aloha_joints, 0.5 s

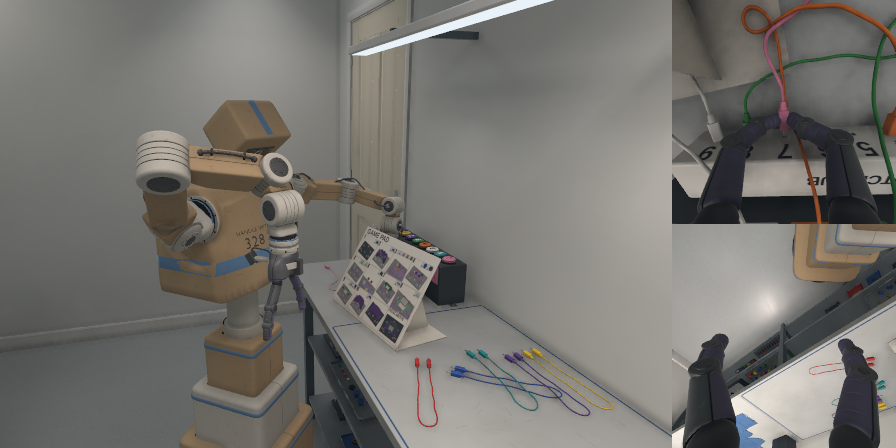R joints 145 42 -130 118 -72 33 68, 338 -318 270, 0 0 -100, 0 100 0, 126, tips 0 -74 146, 0 74 147. L joints 60 73 -70 86 -79 -7 50, 319 529 30, 0 -1 -100, -64 77 -1, 4, tips 0 11 144, 0 -10 145. Torso joints 512. Base. Camera 777 -1081 699, -38 89 -25, 92 39 0
[1.049, 1.281, -1.229, 1.496, -1.379, -0.123, 0.865, 0.03, 0.000, 0.011, 0.144, 0.000, -0.010, 0.145, 2.529, 0.729, -2.273, 2.065, -1.255, 0.575, 1.185, 1.00, 0.000, -0.074, 0.146, 0.000, 0.074, 0.147, 0.512, 0.000, 0.000, 0.000]

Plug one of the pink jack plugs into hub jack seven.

[1.122, 1.254, -1.309, 1.415, -1.365, -0.101, 0.820, 0.00, 0.000, -0.022, 0.122, 0.000, 0.035, 0.108, 2.527, 0.727, -2.273, 2.063, -1.255, 0.575, 1.185, 1.00, 0.000, -0.074, 0.146, 0.000, 0.074, 0.147, 0.512, 0.000, 0.000, 0.000]
